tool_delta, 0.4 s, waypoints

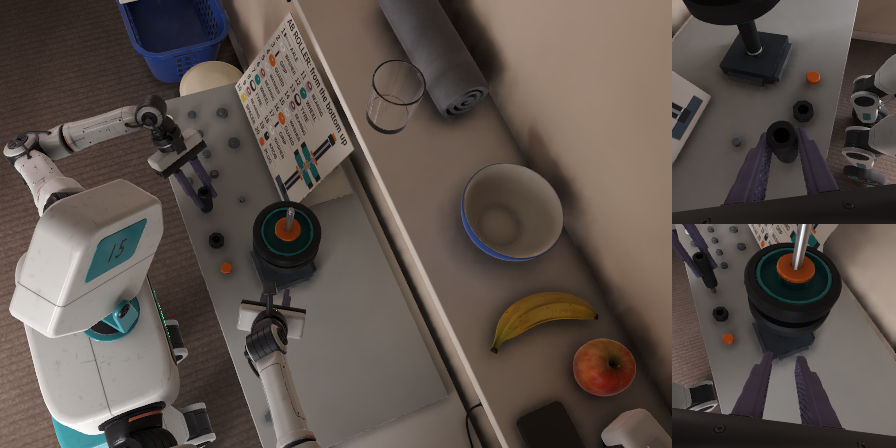R 44 1370 418, 8 79 61, 99 -1 -13, 29. L -138 1481 693, 45 79 -42, -69 0 -73, 32. Base. Camera 1586, 12 91 39, 99 -13 0

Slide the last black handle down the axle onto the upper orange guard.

R500500500 L638485451505499494469 B500500500
